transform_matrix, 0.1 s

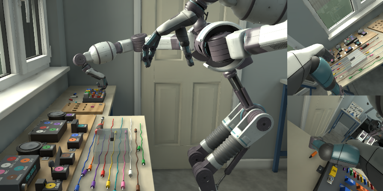R 761 -381 39, -3 0 -100, -100 -10 3, 0, tips 116 60 78, 26 78 137, 9 54 93. L 361 582 370, 0 0 -100, -100 0 0, 119, tips 22 14 152, 30 -130 154, 6 -130 154. Base. Camera 445 1503 487, 0 -97 -25, -100 0 0
right matrix: 0.096 -0.995 -0.027 0.761 -0.995 -0.096 0.000 -0.381 -0.003 0.027 -1.000 0.039; gripper: 0.000; thumb: 0.116 0.060 0.078; index: 0.026 0.078 0.137; middle: 0.009 0.054 0.093
left matrix: -0.004 -1.000 -0.001 0.361 -1.000 0.004 -0.003 0.582 0.003 0.001 -1.000 0.370; gripper: 0.119; thumb: 0.022 0.014 0.152; index: 0.030 -0.130 0.154; middle: 0.006 -0.130 0.154
base: 0.000 0.000 0.000

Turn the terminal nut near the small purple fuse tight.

right matrix: -0.179 -0.984 -0.026 0.769 -0.984 0.179 -0.001 -0.383 0.005 0.026 -1.000 0.039; index: 0.027 0.076 0.135
left matrix: -0.004 -1.000 -0.001 0.362 -1.000 0.004 -0.003 0.582 0.003 0.001 -1.000 0.369
base: 0.000 0.000 -0.001
